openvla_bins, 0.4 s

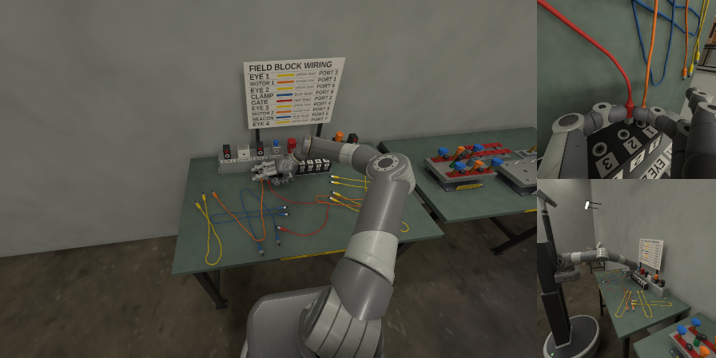R 6 12 1054, -62 56 55, -78 -34 -53, 7, tips 0 -11 158, 30 103 172, 0 19 159, -30 104 172. Base. Head -8 47. Camera 816, 0 -68 -73

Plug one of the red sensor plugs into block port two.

129 127 128 128 128 128 0 128 130 127 128 125 130 128 126 127 128 125 129 128 128 128 128 128
